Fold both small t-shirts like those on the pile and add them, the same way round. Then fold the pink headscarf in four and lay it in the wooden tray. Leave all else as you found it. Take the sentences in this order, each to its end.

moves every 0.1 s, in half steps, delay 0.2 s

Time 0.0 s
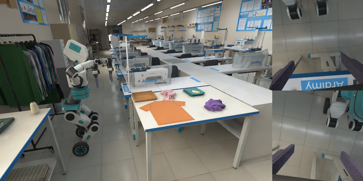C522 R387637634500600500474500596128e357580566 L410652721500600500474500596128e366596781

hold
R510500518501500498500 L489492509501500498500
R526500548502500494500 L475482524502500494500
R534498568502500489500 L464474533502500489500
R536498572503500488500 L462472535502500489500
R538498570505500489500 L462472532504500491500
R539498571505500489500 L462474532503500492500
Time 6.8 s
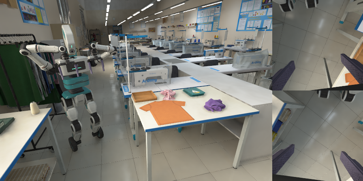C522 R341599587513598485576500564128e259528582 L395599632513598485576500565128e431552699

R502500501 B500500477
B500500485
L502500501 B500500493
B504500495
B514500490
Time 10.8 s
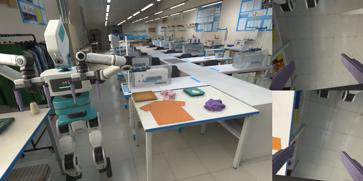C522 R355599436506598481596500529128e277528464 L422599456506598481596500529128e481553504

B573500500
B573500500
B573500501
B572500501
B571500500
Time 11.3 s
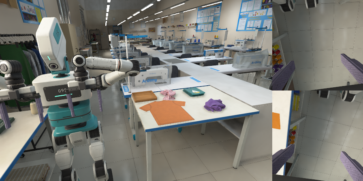C522 R368599393506598481596500529128e289528425 L435599413506598481596500529128e493553465

B570500500
B568500500
B565500500
B563500501
B560500501
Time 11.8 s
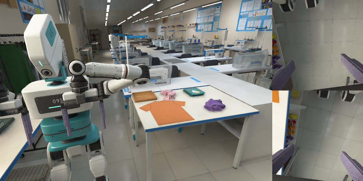C522 R378599359506598481596500529128e301528387 L445599379506598481596500529128e505553428

B557500500
B554500500
B551500500
B547500500
B543501500
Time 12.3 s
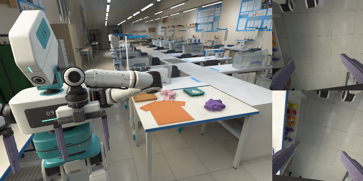C522 R389599325506598481596500529128e310528355 L456599345506598481596500529128e514553396

B539501501
B535500501
B530499500
B525500500
B521500500
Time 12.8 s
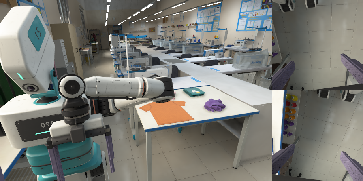C522 R395599305506598481596500529128e318528333 L462599326506598481596500530128e521553374

B516500500
B511500500
B506500500
hold
hold
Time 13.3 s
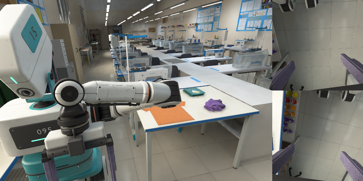C522 R398599295506598481596500529128e321528323 L465599315506598481596500530128e524553364

B501500500
B509500500
B523500500
B537500500
B545500500
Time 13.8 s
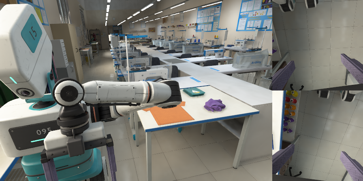C522 R399599293506598481596500529128e321528321 L466599314506598481596500530128e525553362

B543500500
B532500500
B515500500
B503500502
B501500505
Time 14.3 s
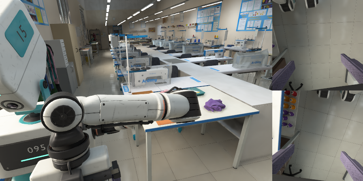C522 R405599272506598481596500529128e327528301 L472599293506598482596500530128e531553343

B504500508
B508500512
B512500516
B515500520
B517501523
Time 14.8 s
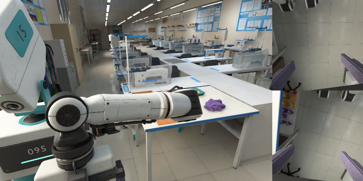C522 R409599270506598481595500532128e330528297 L475599293506598481595500532128e532553343

B520501527
B522500530
B524500534
L500500500 B527501537
R503500499 B530501541
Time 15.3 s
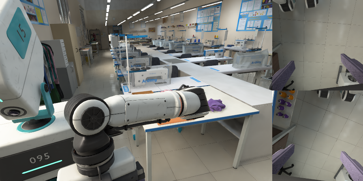C522 R423599261508598482591500542128e341528280 L486599290508598482591500542128e538553345

B532502544
B534502547
B536502550
L502500501 B538502554
B540502556
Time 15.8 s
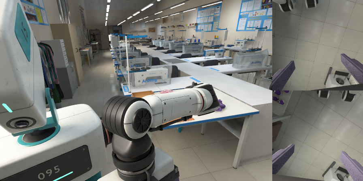C522 R448599248511598484583500556128e363528254 L506599288511598484582500557128e548553351

R502500501 B542502559
B544502562
B546503564
B548503567
B549503569
